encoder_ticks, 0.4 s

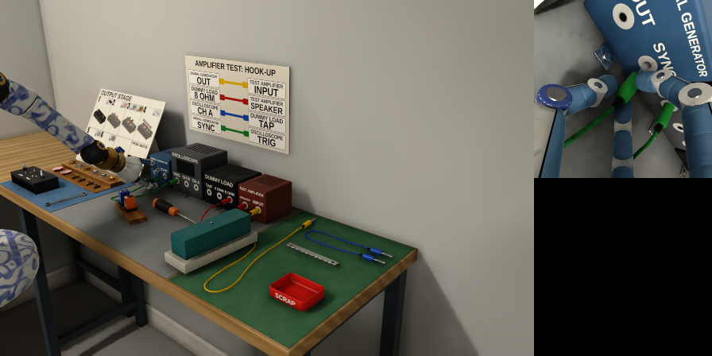R joints -64 56 -40 101 -10 -18 109, 644 320 37, 77 22 -59, 52 -76 40, 19, tips 0 -15 147, 19 11 147, -14 8 147. Torso joints 533. Base. Camera 110 -1204 631, 51 79 -35, 84 -55 -1
1322,2683,1590,3202,1929,1841,3286,19,0,-15,147,19,11,147,-14,8,147,533,0,0,2048

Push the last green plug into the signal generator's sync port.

1321,2684,1590,3201,1931,1845,3287,1,0,-11,145,11,6,144,-8,4,144,533,0,0,2048
